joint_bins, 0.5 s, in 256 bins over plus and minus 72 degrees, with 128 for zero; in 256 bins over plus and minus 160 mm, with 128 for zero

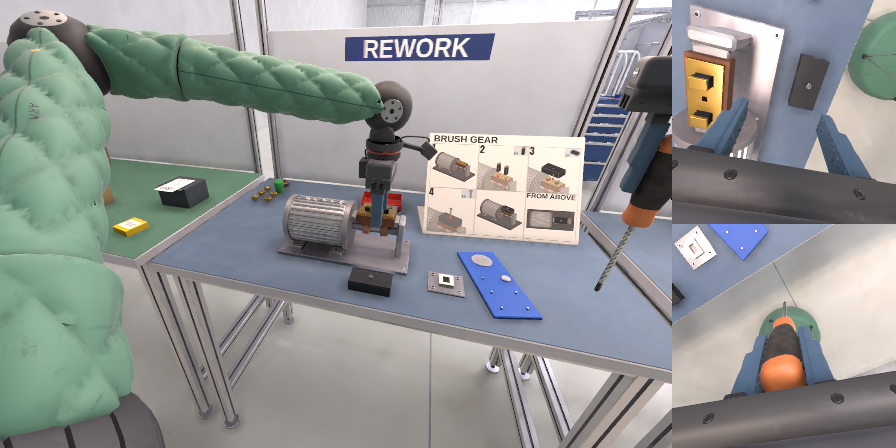R joints 117 38 -82 115 -60 102 -100, 578 -68 333, 1 0 -100, 4 -100 0, 29. L joints -40 126 50 119 114 -79 -19, 646 288 171, 1 0 -100, -95 -31 -1, 70. Torso joints 513. Base. Camera 136 53 449, 72 49 -48, 56 -83 0

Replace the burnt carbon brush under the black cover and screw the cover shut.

128 128 128 128 128 128 128 0 122 125 123 140 117 138 138 174 129 128 128 128
